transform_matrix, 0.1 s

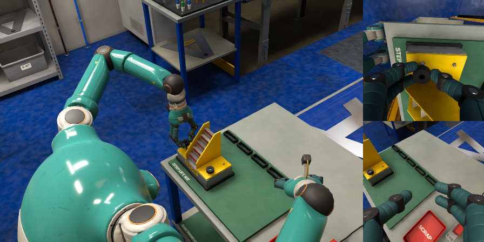R 470 -305 257, 49 59 -64, 77 -64 1, 34, tips 0 -26 145, 12 25 146, -12 26 146. L 406 154 104, 1 -17 -99, 100 -1 1, 19, tips 0 18 145, 12 -16 146, -12 -19 146. Base. Camera -90 -722 1038, 37 67 -64, 84 -54 -8
right matrix: 0.404 0.770 0.494 0.470 0.495 -0.638 0.589 -0.305 0.769 0.006 -0.639 0.257; gripper: 0.034; thumb: 0.000 -0.026 0.145; index: 0.012 0.025 0.146; middle: -0.012 0.026 0.146
left matrix: 0.009 1.000 0.010 0.406 0.986 -0.007 -0.167 0.154 -0.167 0.011 -0.986 0.104; gripper: 0.019; thumb: 0.000 0.018 0.145; index: 0.012 -0.016 0.146; middle: -0.012 -0.019 0.146
base: 0.000 0.000 0.000

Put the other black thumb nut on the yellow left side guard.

right thumb: 0.000 -0.025 0.145; index: 0.012 0.025 0.147
left matrix: 0.008 1.000 0.009 0.406 0.986 -0.007 -0.167 0.155 -0.167 0.011 -0.986 0.099; gripper: 0.004; thumb: 0.000 0.007 0.141; index: 0.012 -0.009 0.143; middle: -0.012 -0.011 0.144
